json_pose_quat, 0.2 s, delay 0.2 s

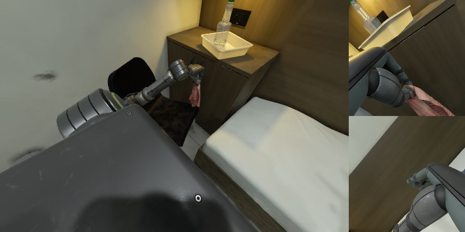R 669 -518 761, 65 76 -1, 75 -65 13, 114, tips 18 -13 147, 25 124 148, 5 125 149, -15 125 145, -33 123 122. L 638 435 737, 37 6 -93, -92 -15 -37, 0, tips 19 -43 148, 21 -60 148, 8 -54 75, -12 -51 67, -26 -50 60. Camera 103 56 1202, 40 46 -79, 76 -66 0
{"right": {"position": [0.669, -0.518, 0.761], "rotation": [0.252, -0.626, -0.337, -0.656], "gripper": 0.114, "thumb": [0.018, -0.013, 0.147], "index": [0.025, 0.124, 0.148], "middle": [0.005, 0.125, 0.149], "ring": [-0.015, 0.125, 0.145], "little": [-0.033, 0.123, 0.122]}, "left": {"position": [0.638, 0.435, 0.737], "rotation": [0.143, -0.749, 0.635, -0.123], "gripper": 0.000, "thumb": [0.019, -0.043, 0.148], "index": [0.021, -0.060, 0.148], "middle": [0.008, -0.054, 0.075], "ring": [-0.012, -0.051, 0.067], "little": [-0.026, -0.050, 0.060]}}

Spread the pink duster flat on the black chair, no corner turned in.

{"right": {"rotation": [0.251, -0.626, -0.338, -0.657]}, "left": {"thumb": [0.022, -0.077, 0.133], "index": [0.025, -0.031, 0.133], "middle": [0.008, -0.053, 0.076], "ring": [-0.013, -0.052, 0.067]}}
